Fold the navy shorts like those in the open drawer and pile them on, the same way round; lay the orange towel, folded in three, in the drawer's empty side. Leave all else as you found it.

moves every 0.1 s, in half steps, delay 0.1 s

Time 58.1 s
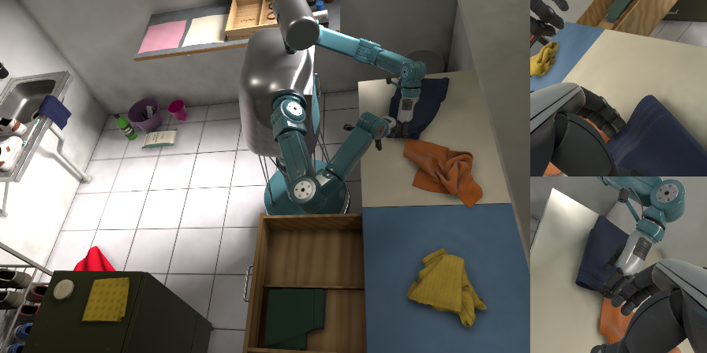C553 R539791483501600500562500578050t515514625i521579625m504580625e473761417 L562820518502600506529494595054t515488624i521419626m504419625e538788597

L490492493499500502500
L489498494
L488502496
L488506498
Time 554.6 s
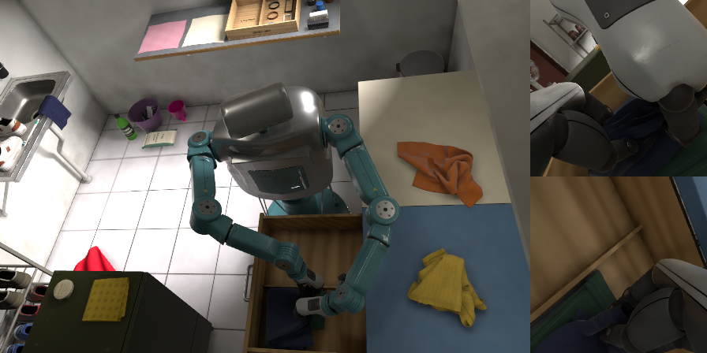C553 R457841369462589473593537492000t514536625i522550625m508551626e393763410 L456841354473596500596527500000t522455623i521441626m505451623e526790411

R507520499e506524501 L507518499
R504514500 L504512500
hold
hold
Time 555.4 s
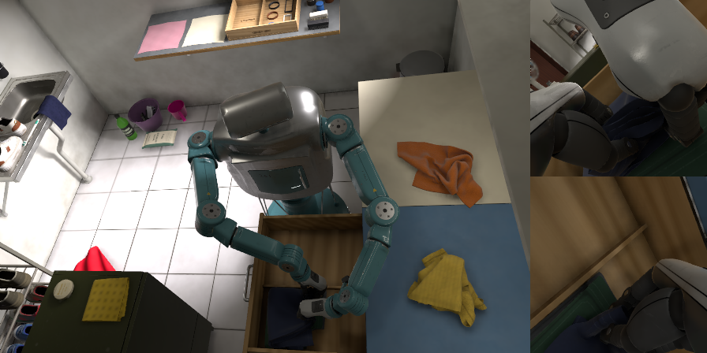C553 R459845369462589474592537491000t514536625i522550625m508551626e395767410 L457845353473596500596527500000t522455623i521441626m505451623e525792411

R504506497e502518501 L507506499t497475487
Rt503523490i498488494m497495495 Lt496486493i499516493m499497500
Rt501501498i499509500m498510499 Lt494508500i500499498m499484502
Rt501485500i500523500m498518500 Lt493523502i500487499m499479502
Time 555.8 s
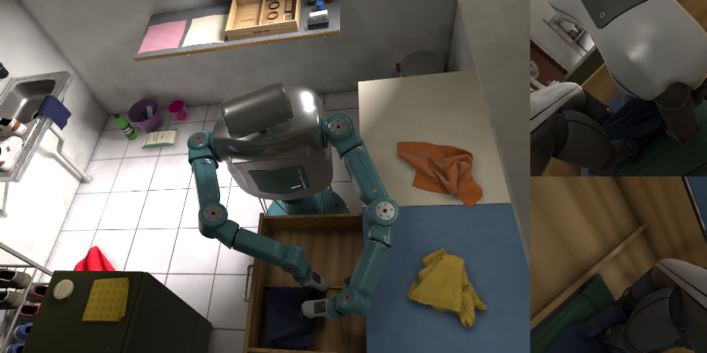C553 R460846369462589474592537491000t514536624i522550626m506552626e395770410 L459846353473596500596527500000t522456623i521440626m504449623e525792412

R500500500t501481500i499522500m498521500 Lt493526502i500484499m500481502
Rt501482501i499519499m498517500 Lt496522501i500485500m500486501
Rt500492500i499508500m499508500 Lt498509500i500494500m500493500
Rt500499500i500502500m500502500 Lt500502500i500499500m500497500
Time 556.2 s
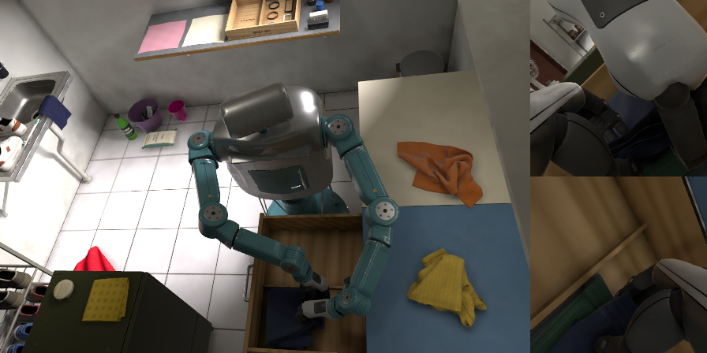C553 R460846369462589474592537491040t515519624i521574625m504574625e395770410 L459846353473596500596527500040t515481624i521425625m504427625e525792412

Lt500499500i500501500
hold
Rt500498500i500502500m500502500 Lt500502500i500498500m500497500
Rt500492500i500508500m500508500 Lt500508500i500492500m500492500
Rt500487500i500513500m500513500 Lt500513500i500487500m500487500
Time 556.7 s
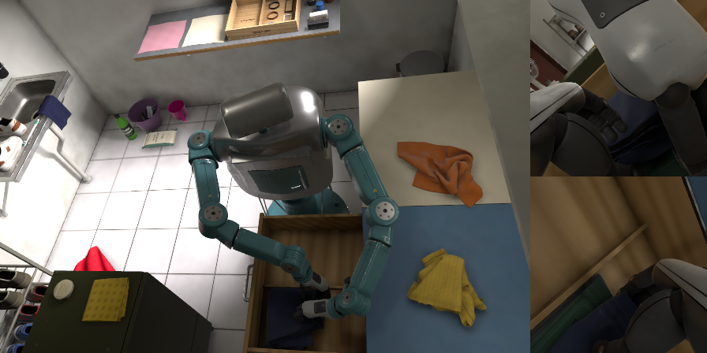C553 R460846369462589474592537491042t515518624i521576625m504576625e395770410 L459846353473596500596527500043t515482624i521424625m504424625e525792412

Rt500483500i500516500m500516500 Lt500516500i500484500m500484500
Lm500489500
hold
hold
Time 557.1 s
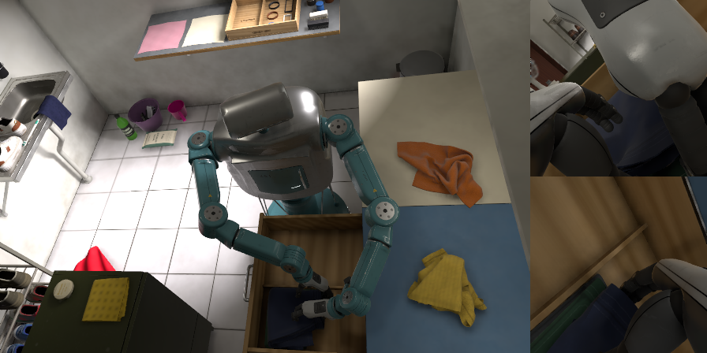C553 R460846369462589474592537491077t515501624i521593625m504593626e395770410 L459846353473596500596527500077t515499624i522407625m504407625e525792412

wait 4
Rm500501500
R504500500i500501500 L502500501m500499500
R507500499t500499500m500502500e504512502 L504500500501500498500t500501500i500499500m500498500
R511500501i500501500m500501500e504516502 L507498499
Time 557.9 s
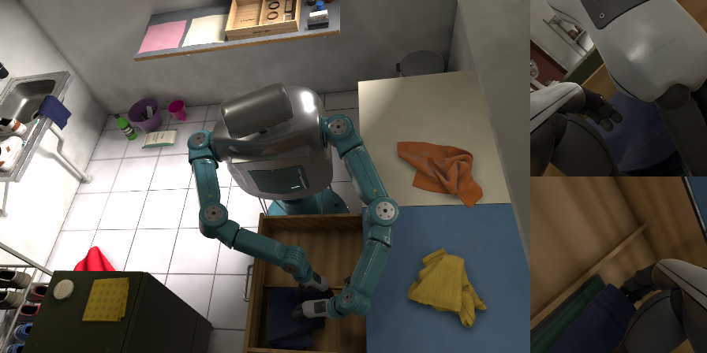C553 R461846369462589474592537491079t515500624i521594625m504594626e396771410 L459846353473596500596527500079t515500624i522407625m504406625e526792412

R510498499t500498500i500502500m500502500e505514503 L508496498500500496500t500502500i500498500m500498500
R512498499500498500500e508512502 L508496498
R512498499e508510502 L508492498500500496500i500498500
R509498500e505510503 L510492499501500494500m500499500
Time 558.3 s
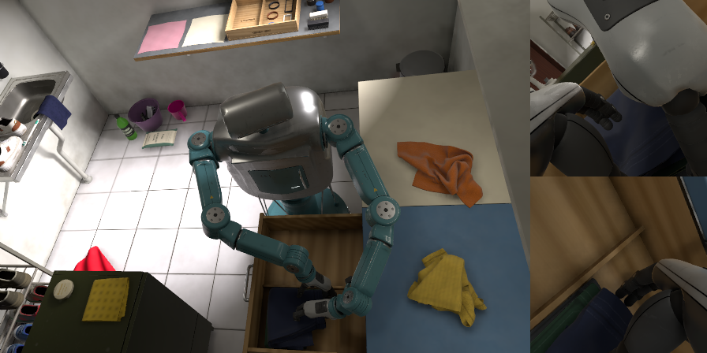C553 R463845369462589474592537492083t515498624i521596625m504596626e397773410 L461845353475597500597525500082t515502624i522405625m504405625e526791411

R506494501e501508503 L510488499499500493500i499500500
R506484501499500497500e496508500 L506480501499500493500
R506474501t500502500e492506498 L506470501500500491500t500499500i500501500m500501500
R503462499t500501500i500499500m500499500e489502499 L507460499500500491500
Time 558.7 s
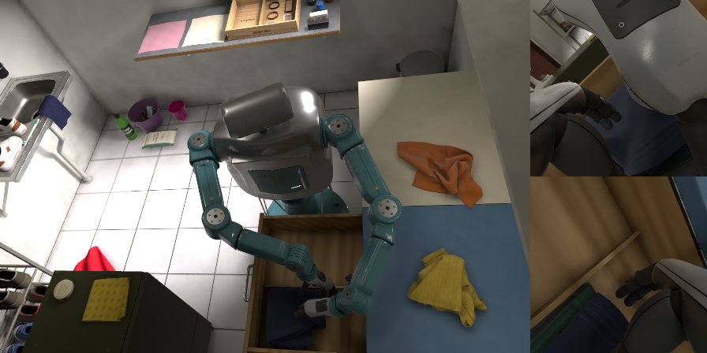C553 R464843369463589474593536492083t515498624i521596625m504596626e397775411 L463842353481598500598519500083t515502624i521404625m504404625e528789411

R502456501501500498500t500502500i500498500m500498500e489498499 L507454499500500491500i500501500m501500500
R500452500t500504501i500497501 L509452500500498491500t500499500i500501500m500501500
R498450499t500502500i500498500 L511452501499496493500t500498500i500503500m500503500
R497448501500502500500t500504500i500498500 L515452501500496496500t500495501i500504501m500502500
